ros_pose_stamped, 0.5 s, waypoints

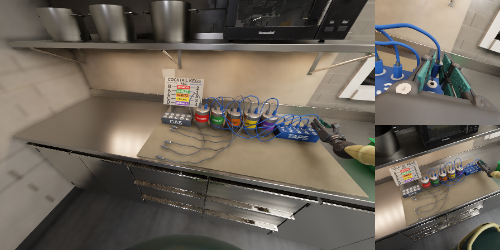R 882 -729 137, 100 -8 0, -8 -100 -1, 18. Base. Camera 137 1 604, 80 11 -60, 13 -99 -1
pose: {position: {x: 0.8821, y: -0.7291, z: 0.1369}, orientation: {x: 0.705, y: -0.030, z: 0.708, w: 0.023}}
gripper: {position: 0.0181}
base: {forward: 0.0000, left: 0.0000, turn_left: 0.000}

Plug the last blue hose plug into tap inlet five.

pose: {position: {x: 0.8833, y: -0.7336, z: 0.1256}, orientation: {x: 0.705, y: -0.031, z: 0.708, w: 0.023}}
gripper: {position: 0.0003}
